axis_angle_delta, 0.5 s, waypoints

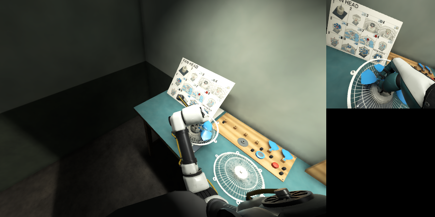R 478 -301 135, 29 10 -95, 34 -94 1, 0, tips 15 39 124, 16 53 126, 7 43 65, -10 41 58, -21 39 54. Base. Head -15 46. Camera 70 -24 708, 67 -18 -72, -26 -97 0

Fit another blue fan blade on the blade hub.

position: 0.0 0.1 -0.2; thumb: 0.1 1.0 -0.3; index: 0.2 -1.1 -0.4; middle: 0.0 0.0 0.0; ring: 0.0 0.0 -0.1; little: 0.1 0.0 0.0
base: 0.0 0.0 0.0
head: 0.1 0.0
